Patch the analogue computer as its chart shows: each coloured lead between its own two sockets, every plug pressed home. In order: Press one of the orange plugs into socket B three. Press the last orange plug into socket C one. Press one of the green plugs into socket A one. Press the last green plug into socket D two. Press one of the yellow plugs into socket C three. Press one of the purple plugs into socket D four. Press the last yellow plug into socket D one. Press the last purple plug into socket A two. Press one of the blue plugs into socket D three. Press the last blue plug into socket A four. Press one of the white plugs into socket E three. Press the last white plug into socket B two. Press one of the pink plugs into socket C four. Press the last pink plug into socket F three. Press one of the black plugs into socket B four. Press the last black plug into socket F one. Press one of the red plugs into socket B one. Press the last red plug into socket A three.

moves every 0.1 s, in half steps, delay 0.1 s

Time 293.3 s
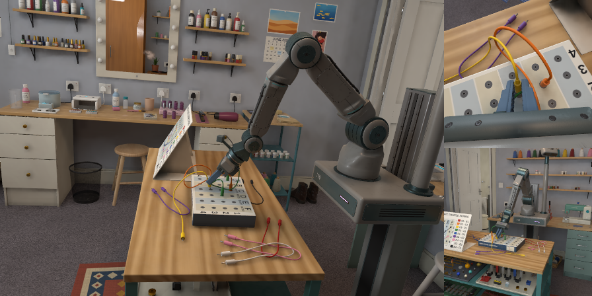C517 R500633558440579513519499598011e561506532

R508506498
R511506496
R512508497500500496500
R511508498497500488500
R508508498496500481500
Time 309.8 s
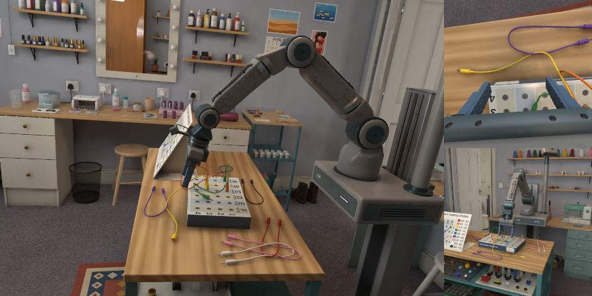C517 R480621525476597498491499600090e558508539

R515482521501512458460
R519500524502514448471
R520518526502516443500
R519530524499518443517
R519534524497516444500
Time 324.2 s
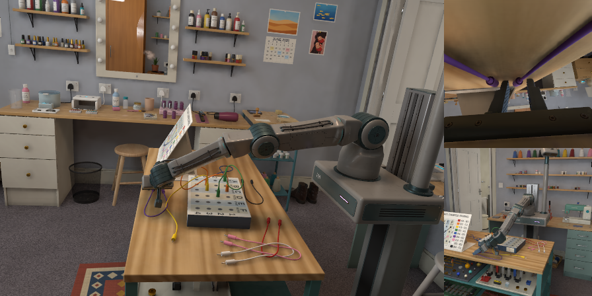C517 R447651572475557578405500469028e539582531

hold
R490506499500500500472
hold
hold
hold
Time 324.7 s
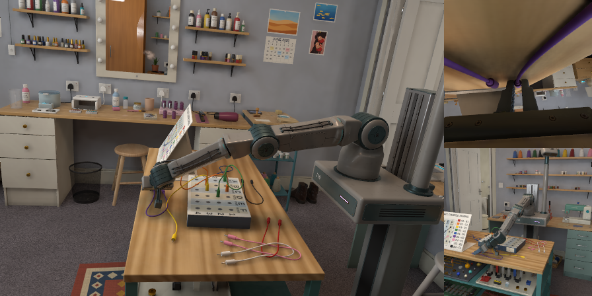C517 R447651572475557578405500469011e539582531

hold
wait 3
R487508498
hold
hold
hold
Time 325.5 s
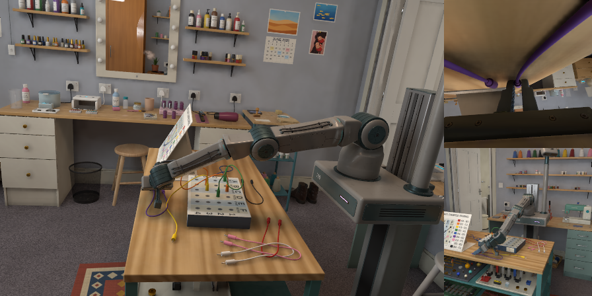C517 R446651571475557578405500469011e540584532

R496476498499506505500
R500442496495512512500
R504408491491516519500
R511396491488522523500
R515386489487524529500
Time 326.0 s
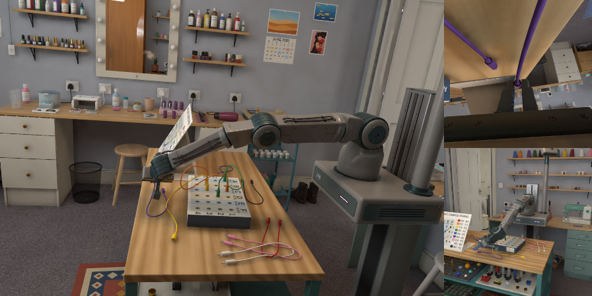C517 R448637571475558578403488479011e539561527

R516384488485526534500
R521384488483528542500
R526390485480530549500
R535400481477530551500
R548412479476530549500
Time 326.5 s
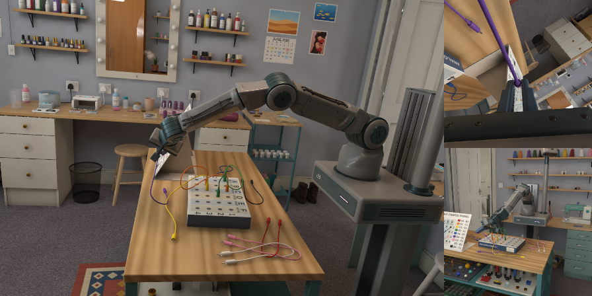C517 R454605567472560575414450507011e550529519

R561430478473530548500
R573448474471532545500
R578468471468532544500
R578484471467534543500
R572496469464534542500
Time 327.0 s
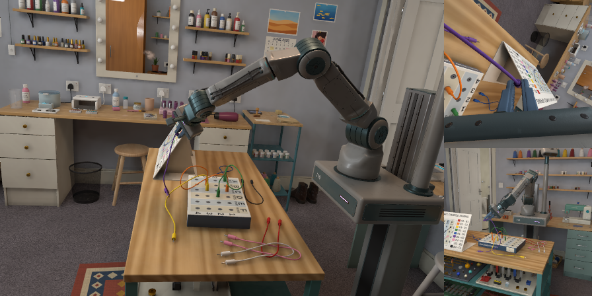C517 R473589560464565567450426545011e570506511

R563502470463534540500
R550506471462534538500
R537506472462532538500
R525506471461534537500
R516506472461534537500
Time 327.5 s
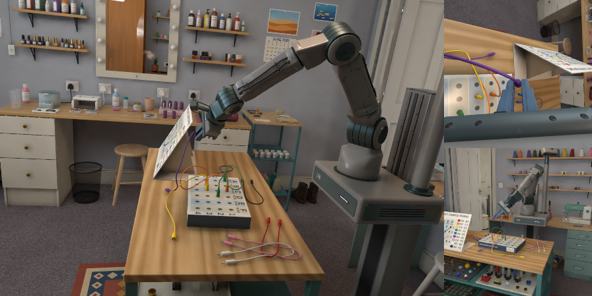C517 R488589552457571555497437578011e583497506

R507510473460534535500
R503516473459536533500
R499528475459538529500
R496544477460538526500
R497568479461538521500
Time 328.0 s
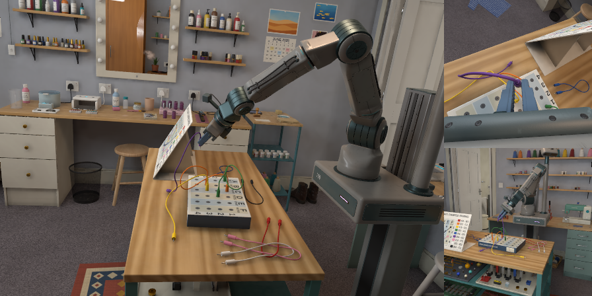C517 R490593545451575544541475588011e585498502

R497588483464536514500
R498596489473528505500
R499594494483518498500
R500582496491510496500
R498566497494506494500
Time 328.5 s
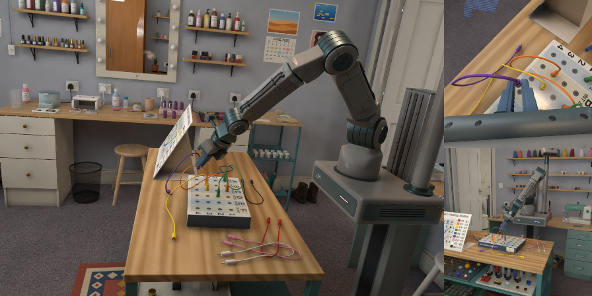C517 R490616542456581537564500577011e574509500

R497538499
R498514501499502498500
hold
hold
hold
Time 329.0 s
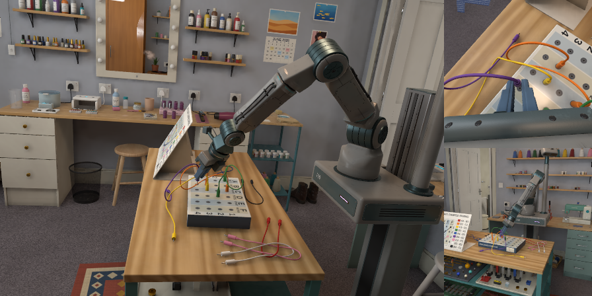C517 R491622542458583537566500575011e572511500

hold
R500502500
R500502500
hold
hold
R499518498504500502500
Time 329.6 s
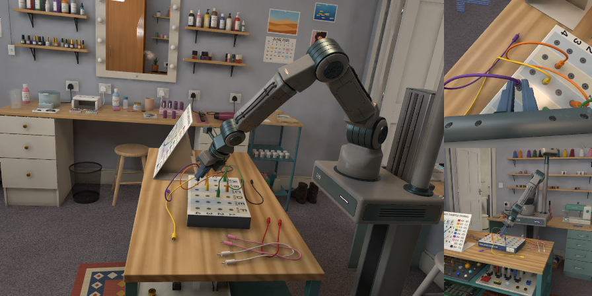C517 R491622542458583537566500575011e572511500

R501534497506500506500
R500540496505500504500
R499536498
R498530501
R497524499
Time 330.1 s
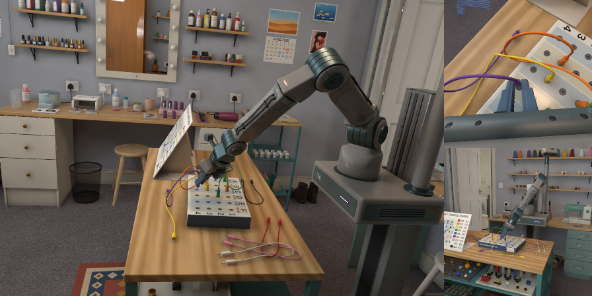C517 R491630541456581539566499575011e570519494

R497518499
R497514499
R498512501
R498512501
R497514499
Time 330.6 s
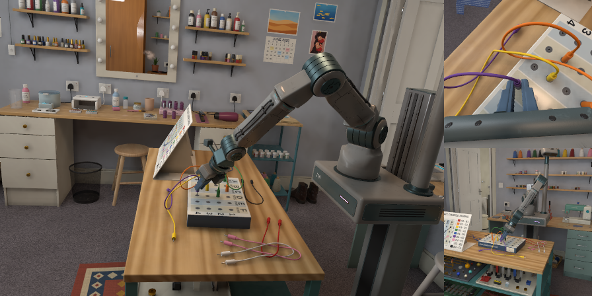C517 R491633542456581539566499575011e569521494

R497514499
R498514501
hold
hold
hold
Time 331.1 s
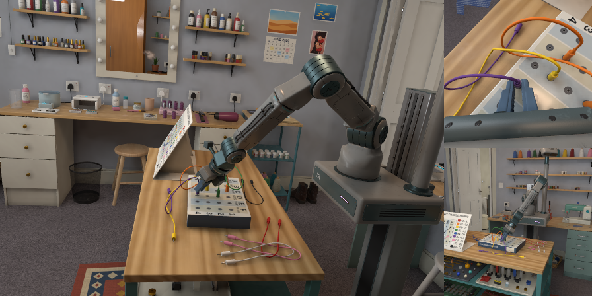C517 R491635541456581539566499575011e569522493

hold
R498512501
R498520501
R498528501
R498532501
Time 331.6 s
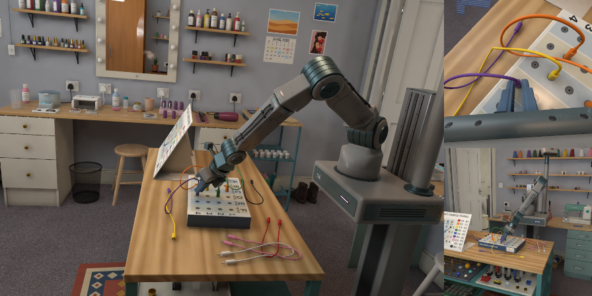C517 R491636541455580539566500575011e568524492

R498530501
hold
R500516500499500494500
R500510500
hold
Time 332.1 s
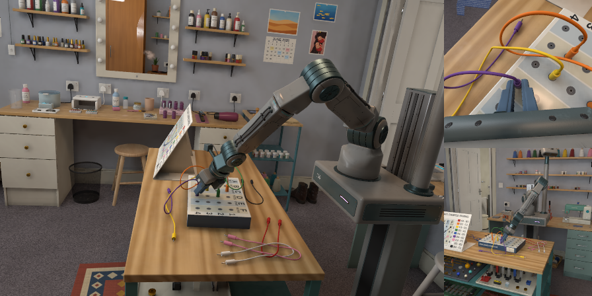C517 R491637541455580540566500575011e568524492

R500510500498500497500
hold
hold
R500506500
R498504501501500497510
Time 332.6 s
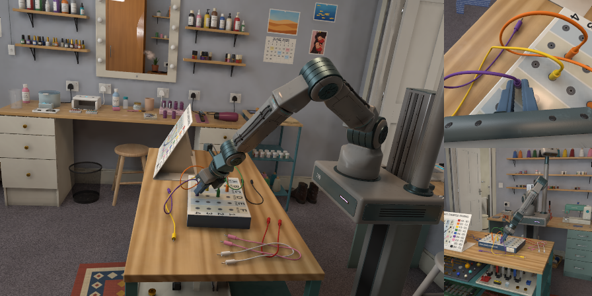C517 R491637541456581539566500575011e568524493

R498502501501500497508
R497502499
hold
R497502499
R494490501
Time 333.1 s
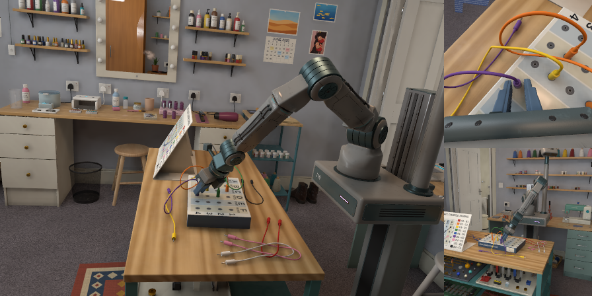C517 R491636541457581539566499575019e568523493

R491480505497500499500
R489476509
R491478508
R492486502
hold
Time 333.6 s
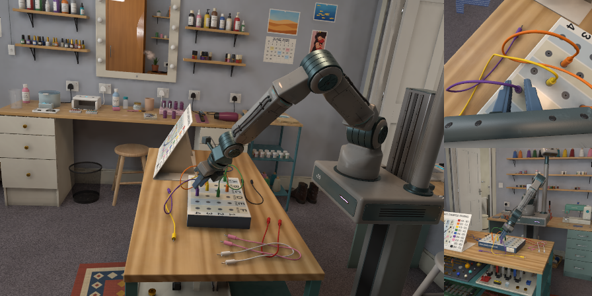C517 R490630543457582538566500575019e568518497

hold
R497504499500500500490
hold
R498504501
hold
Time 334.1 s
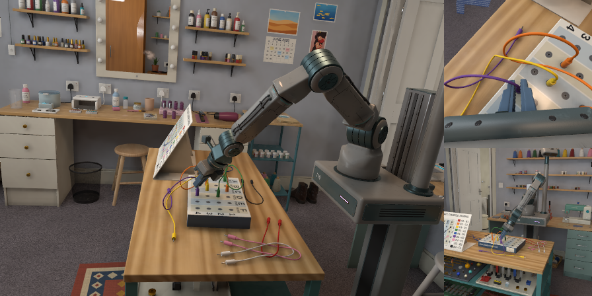C517 R490630543457582538566500575008e568518497

hold
hold
R497504499
R497512499
R497520499
R497524499
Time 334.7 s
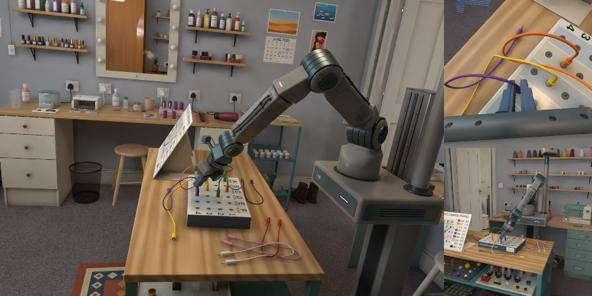C517 R490632543457582538566500575008e568520497

R498524501
R498524501
hold
R498516501
R498508501
